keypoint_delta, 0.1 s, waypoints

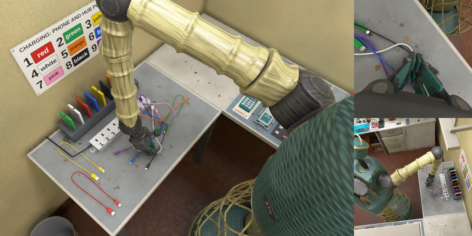R -35 1092 509, 33 94 -4, -12 0 -99, 2. Camera 1117, 6 84 53, 100 -7 0

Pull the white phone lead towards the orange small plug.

R500501500499499496500499505
